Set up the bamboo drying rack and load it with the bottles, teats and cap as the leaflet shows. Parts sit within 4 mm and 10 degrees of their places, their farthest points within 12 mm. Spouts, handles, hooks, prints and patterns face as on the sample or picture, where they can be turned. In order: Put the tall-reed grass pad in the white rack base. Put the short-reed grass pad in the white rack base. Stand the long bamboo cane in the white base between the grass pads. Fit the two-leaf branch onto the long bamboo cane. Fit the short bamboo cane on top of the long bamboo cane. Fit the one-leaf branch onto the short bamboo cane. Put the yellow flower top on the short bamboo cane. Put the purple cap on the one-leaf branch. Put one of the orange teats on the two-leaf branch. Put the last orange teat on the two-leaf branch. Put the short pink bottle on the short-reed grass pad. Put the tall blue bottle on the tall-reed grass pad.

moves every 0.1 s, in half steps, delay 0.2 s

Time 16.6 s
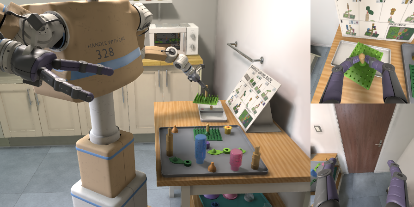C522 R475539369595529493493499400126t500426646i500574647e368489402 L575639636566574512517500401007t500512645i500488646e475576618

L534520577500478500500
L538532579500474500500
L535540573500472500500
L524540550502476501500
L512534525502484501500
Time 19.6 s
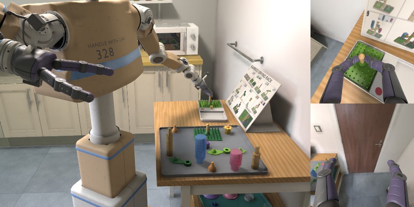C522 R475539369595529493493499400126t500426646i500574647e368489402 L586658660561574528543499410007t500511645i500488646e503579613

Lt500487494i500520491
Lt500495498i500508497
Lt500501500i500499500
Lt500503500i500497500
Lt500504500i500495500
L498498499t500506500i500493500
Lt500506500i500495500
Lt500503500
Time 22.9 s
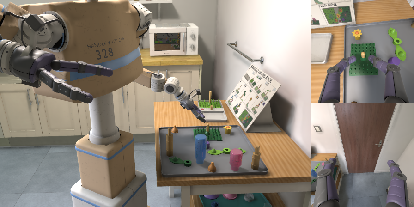C522 R475539369595529493493499400126t500426646i500574647e368489402 L560653565567574496494500400030t500524646i500477647e459591590

hold
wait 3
L501500503
L501502506
hold
hold
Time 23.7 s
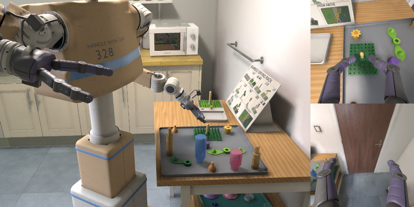C522 R475539369595529493493499400126t500426646i500574647e368489402 L560653565567574496493500400030t500524646i500477647e460591590

hold
L507510500
L514524500
L519530501
L520530499t500495500i500505500
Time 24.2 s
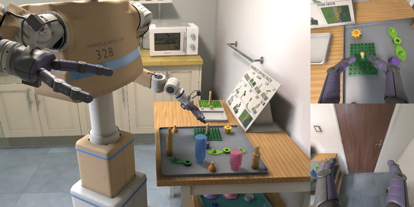C522 R475539369595529493493499400126t500426646i500574647e368489402 L560655565567574496494500400030t500524646i500477647e460592590

L517528500
L513522502t500495500i500505500
L508512503t500495500i500505500
Lt500495500i500505500
Lt500495500i500505500
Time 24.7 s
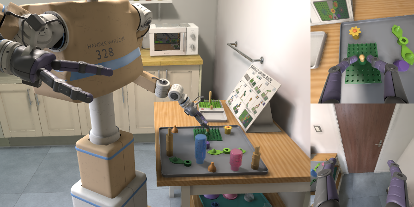C522 R475539369595529493493499400126t500426646i500574647e368489402 L565662565567574496493500400021t500519646i500481647e466595587

Lt500495500i500505500
Lt500494500i500505500
Lt500497498i500505498
Lt500491496i500514494
Lt500486492i500523488
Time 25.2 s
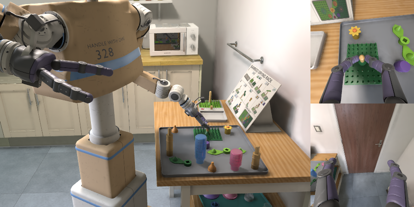C522 R475539369595529493493499400126t500426646i500574647e368489402 L565663565567574496493500400010t500513647i500486647e466595587

L502496501t500484492i500524488
L501480503t500484492e501494513
L502462508e497490522
L501444530e491482538
L503434556e490474554
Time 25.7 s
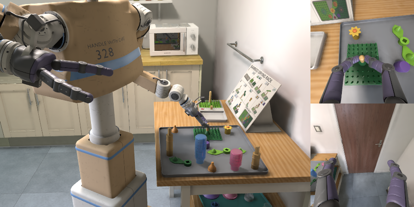C522 R475539369595529493493499400126t500426646i500574647e368489402 L566662565567574496494500400007t500512645i500488646e466594588

L507448582499502502500
L515470602
L523488611
L529498610
L536504607
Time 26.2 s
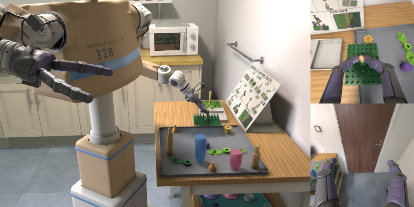C522 R475539369595529493493499400126t500426646i500574647e368489402 L567649581566575495493500400007t500512645i500488646e466587603

L541508603e548476540
L544514595e558480532
L543520585
L536522564
L524522539501500498500
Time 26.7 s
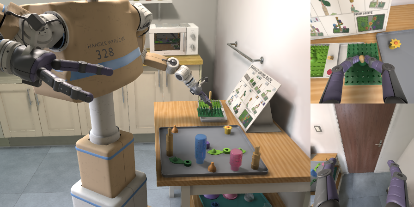C522 R475539369595529493493499400126t500426646i500574647e368489402 L577651609566575495492500400007t500512645i500488646e478580614

L511514515
hold
hold
hold
hold
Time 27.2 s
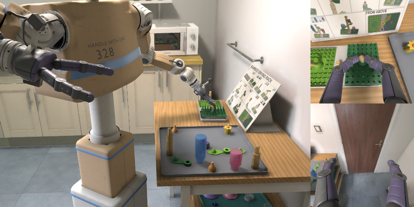C522 R475539369595529493493499400126t500426646i500574647e368489402 L584656619567574495492500400007t500512645i500488646e487580615

hold
hold
L498498499
hold
L498496499
hold
